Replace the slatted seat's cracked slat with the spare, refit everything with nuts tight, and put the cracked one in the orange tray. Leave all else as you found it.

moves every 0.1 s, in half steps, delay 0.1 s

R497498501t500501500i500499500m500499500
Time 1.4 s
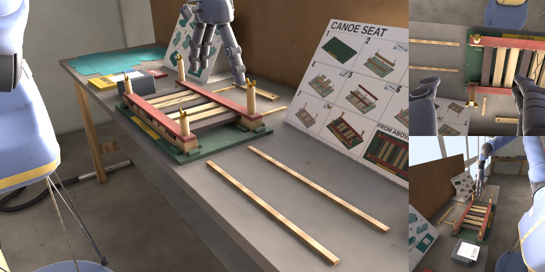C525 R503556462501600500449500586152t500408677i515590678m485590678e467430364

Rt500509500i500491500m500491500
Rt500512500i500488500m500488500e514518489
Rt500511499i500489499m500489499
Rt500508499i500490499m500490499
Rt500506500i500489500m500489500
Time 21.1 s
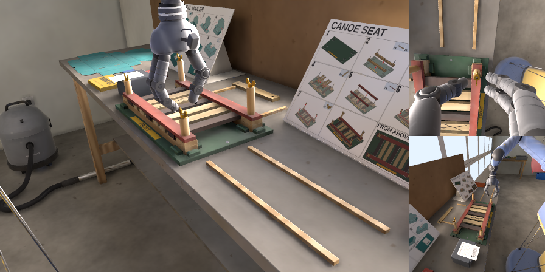C525 R481569446500600500414500449031t500472676i515526678m485526678e488449345

R498534499t500505500i500495500m500495500
R496518498
Rt500504500i500495500m500495500
Rt500504500i500495500m500495500
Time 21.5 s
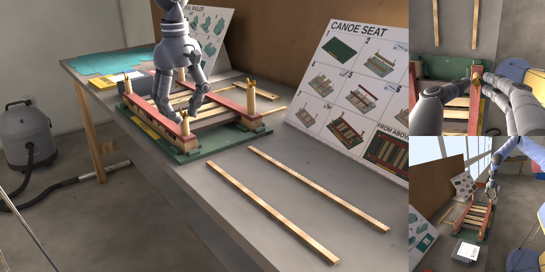C525 R481575446500600500414500449020t500478676i515521678m485521678e490452345

R497498501t500504500i500495500m500495500
Rt500504500i500495500m500495500
R497498501t500499500i500495500m500495500
Ri500495500m500495500
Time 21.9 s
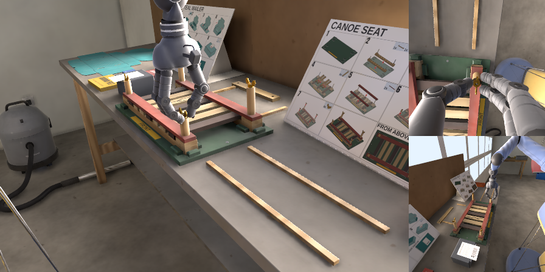C525 R481575446500600500414500449012t500481677i515516678m485516678e490452345

R496498500500494500500i500495500m500495500e499498497
R497498501500464500500i500495500m500495500e499496497
R497496501500430500500i500495500m500495500
R499498502500414500500t500507498i500495498m500497499e499498497
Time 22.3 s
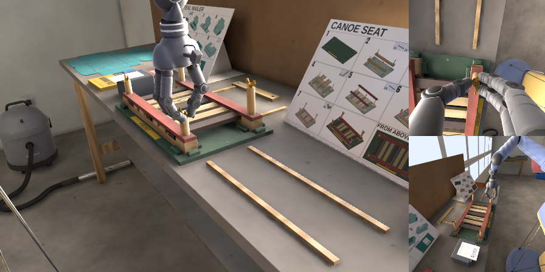C525 R481575446500600500424500435009t500479677i515512679m485509678e489451346

R499498502503410499500t500513495i500489495m500493496
R499498502502410501500t500519492i500483492m500489494e497496497
R497498501500408500500i500484492m500489494
R497496501500408500500t500517493i500483492m500489495e496490500
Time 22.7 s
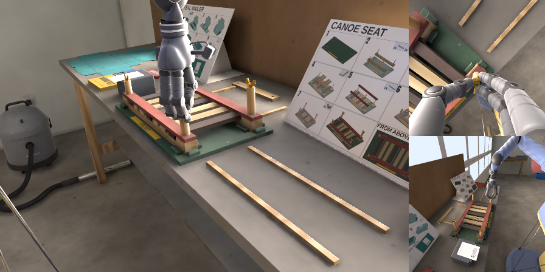C525 R481575446500600500478500402004t500483676i515511679m485506677e489449347

R497496501500416500500i500482492
R497496501500446500500
hold
hold
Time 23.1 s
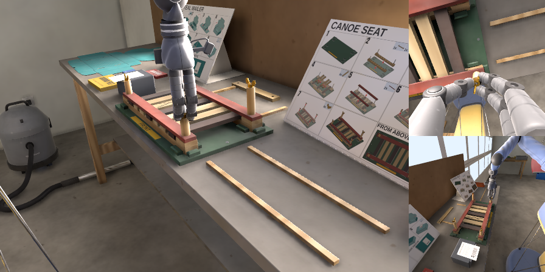C525 R481575446500600500525500403003t500483675i515511678m485506676e488448347

hold
Rt500509497i500491496m500495498
Rt500499500i500499500m500499500
Rt500499500i500501500m500501500
Rt500498500i500503500m500503500
Rt500497500i500503500m500504500
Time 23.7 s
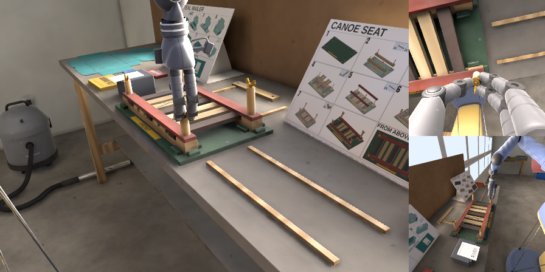C525 R481575446500600500526500404007t500481676i515514679m485508677e488448347

R497496501t500492500i500511499m500513500
R498490495t500488500i500515499m500520501
R498484490501502498500t500492500i500512499m500516501
R486486483501514498500t500497500m500510501
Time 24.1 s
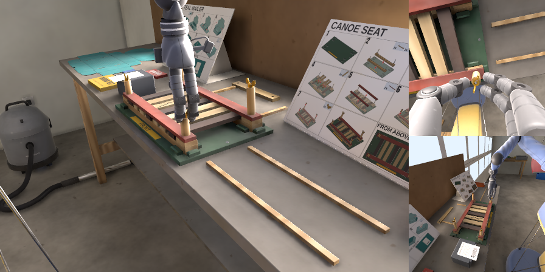C525 R481574445500600500526500403033t500470676i515526678m485525677e487448345

R473494477500526500500i500502500
R471498472500532500500
R478498471500534500500e492508464
R487498468500534500500t500501500
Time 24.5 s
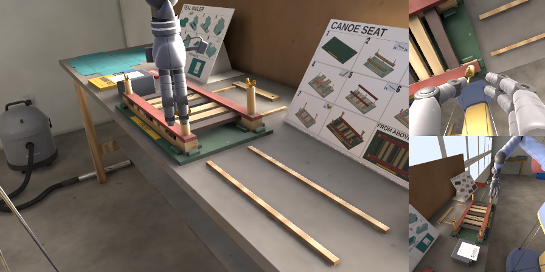C525 R477573441500600501508501400037t500469676i515528678m485528678e487449341

R495496472499532502500t500502500
R504498476499532502500t500503500
R512498481498534499500
R518498493498534499500t500504499
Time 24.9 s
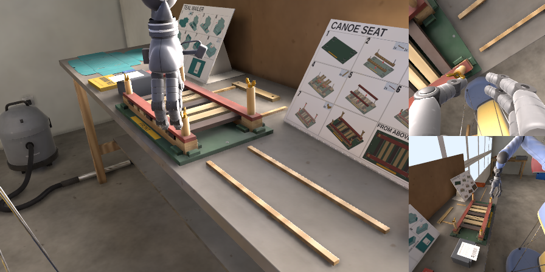C525 R476573435500600501484501401037t500469677i515528678m485528678e485450334

R521498502498534499500e501504498
R520498513498534499500e505500509
R517498521500536500500e505500518
R509498530500536500500t500497501
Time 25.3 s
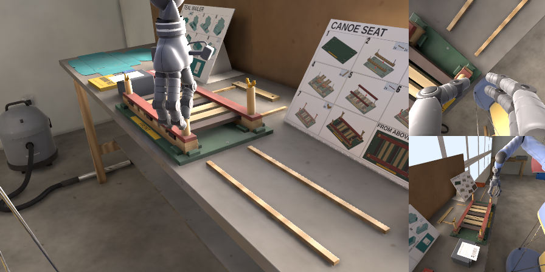C525 R481573436500600500458500409031t500474675i515528678m485528678e485451335

R500498535500534500500
R490496537498534499500t500495502
R482498538500534500500t500494502
R472498534500534500500
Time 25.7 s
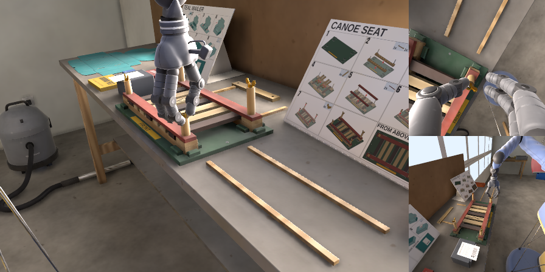C525 R481573442500600500439500421033t500472676i515528678m485528678e487450340

R466498524500532500500t500496501
R461496514500532500500e502494516
R460496507500532500500
R464496498500532500500t500502499
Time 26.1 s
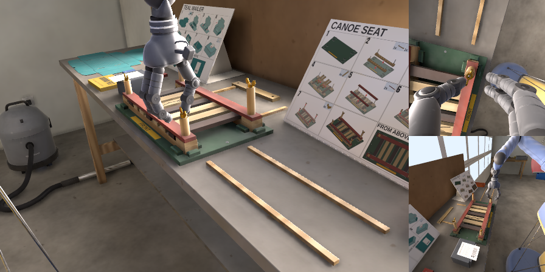C525 R474573446500600500420500440040t500466678i515528678m485528678e488448347

R470498489500534500500t500504499
R479498482500534500500
R485496478500534500500t500506498
R498498475500534500500t500506498e494510469
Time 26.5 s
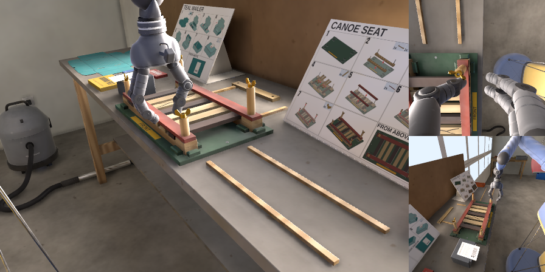C525 R469573444500600501408501461037t500468677i515528678m485528678e488449344

R508500475500534500500
R517498486499534502500
R525498493497536501500
R528498506498536499500t500497501
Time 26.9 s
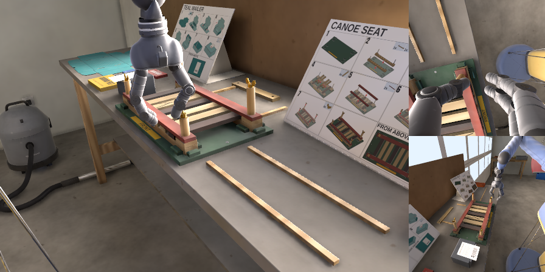C525 R472573440500600500401500485031t500474675i515528678m485528678e487451340

R529498515500534500500e503506503
R525498524500534500500t500495502e504500515
R521498531500534500500t500495502
R512498538498532499500t500495502
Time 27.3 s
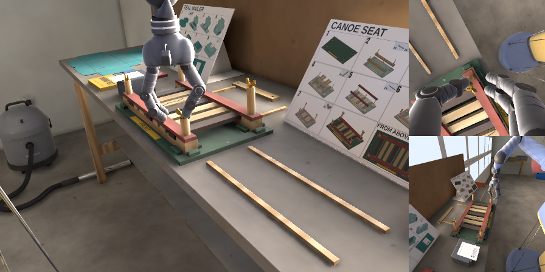C525 R478573444500600500400499510034t500472676i515528678m485528678e488450343

R503498538501532498500t500496501
R492496538501532498500
R485496535500534500500
R477496529500534500500e506496527
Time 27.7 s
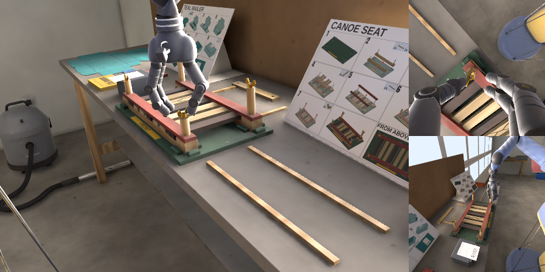C525 R478573452500600500406500533039t500466678i515528678m485528678e490450351

R473498523500534500500t500503499
R471496512500532500500t500504499
R471498501500532500500t500505499
R476498490500534500500t500505499
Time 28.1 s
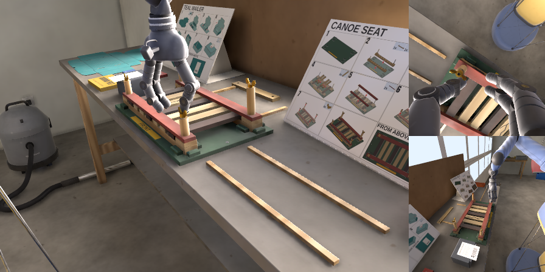C525 R473573455500600500415500552039t500466677i515528678m485528678e491449355

R480500481500534500500t500505499
R491498476500534500500e497508471
R500498474500534500500e495508465
R511498474500536500500e496512463
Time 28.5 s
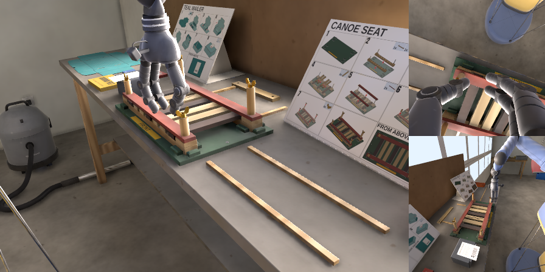C525 R471573452501600500429500571032t500474676i515528678m485528678e491450353

R521500476499536502500t500497501e498516464
R530500485499534502500t500495501
R535500494500534500500t500494501
R537498505500534500500t500494501
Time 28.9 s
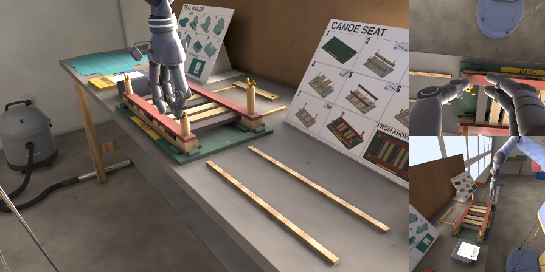C525 R477573448500600500452499588033t500472676i515528678m485528678e490452346

R533496514498532499500
R529496523498532499500t500497501
R522498529499534497500e507500525
R515498530501534498500t500501500e506500522
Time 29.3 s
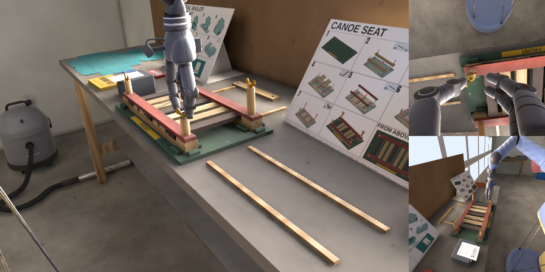C525 R483573451499600500472500596039t500467677i515528678m485528678e491453349

R505496533501532498500
R494496530501532498500t500504499
R485498524500534500500t500505499
R480498515500534500500t500506499
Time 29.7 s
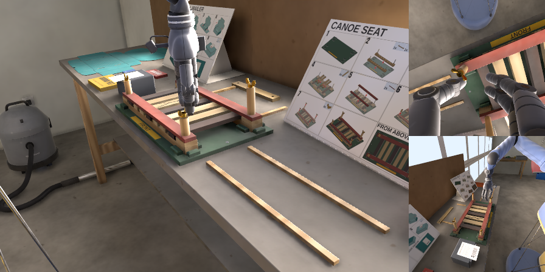C525 R484573457500600500499500600039t500467677i515528678m485528678e493452356

R475498507500534500500t500505499
R471498496501534498500e499504491
R473498486500534500500e498504484
R482498475500534500500e497508471
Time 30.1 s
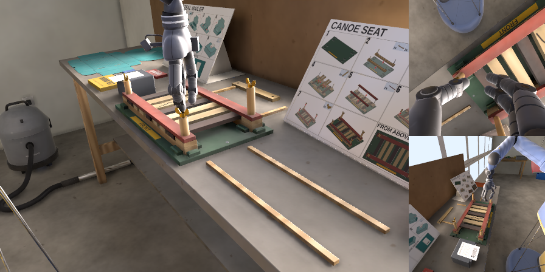C525 R480573458500600500523500597032t500474676i515528678m485528678e493452356

R489498469500534500500e497512462
R500500465500534500500t500496501e497516457
R509500465500534500500t500495501e496516455
R517498466500534500500t500494501e495516456
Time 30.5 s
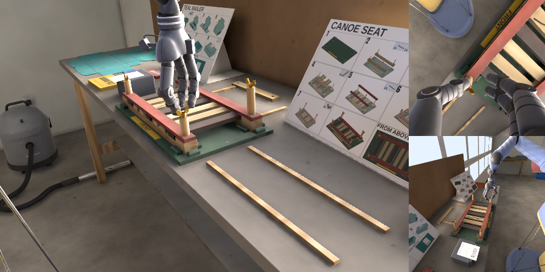C525 R479573452500600500544499590031t500474675i515528678m485528678e492454351

R523498471500534500500t500494501e495516461
R533498479500534500500t500496501
R535498489498532499500t500498501
R533498499498532499500
